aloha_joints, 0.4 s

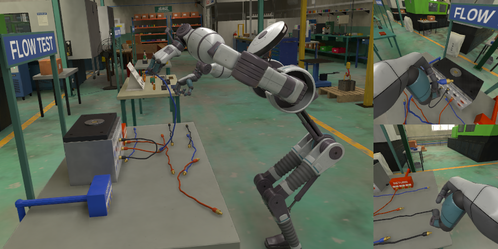R joints 142 100 -97 132 -105 55 -106, 600 -405 199, 23 50 -84, 91 -42 0, 10, tips 24 37 133, 26 80 135, 9 54 93. L joints 153 48 -88 110 -113 99 -51, 781 201 436, 49 -29 -82, -48 -88 3, 0, tips 25 -46 134, 28 -65 136, 9 -56 79. Torso joints 313. Base. Camera 756 1872 667, -7 -96 -28, -99 9 -5
[2.665, 0.841, -1.532, 1.921, -1.965, 1.732, -0.892, 0.00, 0.025, -0.046, 0.134, 0.028, -0.065, 0.136, 0.009, -0.056, 0.079, 2.474, 1.738, -1.695, 2.301, -1.830, 0.956, -1.858, 0.08, 0.024, 0.037, 0.133, 0.026, 0.080, 0.135, 0.009, 0.054, 0.093, 0.313, 0.000, 0.000, 0.000]

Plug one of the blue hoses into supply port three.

[2.632, 0.911, -1.578, 1.956, -2.014, 1.710, -0.850, 0.00, 0.025, -0.054, 0.130, 0.029, -0.057, 0.131, 0.009, -0.056, 0.078, 2.474, 1.739, -1.695, 2.300, -1.827, 0.955, -1.861, 0.09, 0.024, 0.037, 0.133, 0.026, 0.079, 0.135, 0.009, 0.055, 0.094, 0.312, 0.000, 0.000, 0.000]
